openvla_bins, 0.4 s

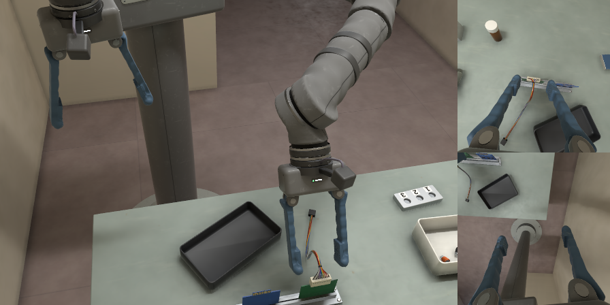R -196 -72 676, 0 72 70, -91 28 -29, 124. L 147 175 713, 11 98 18, -98 14 -13, 60. Camera 722, 0 -72 -70

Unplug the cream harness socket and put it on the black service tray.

128 128 128 128 128 128 255 129 137 129 128 128 128 124
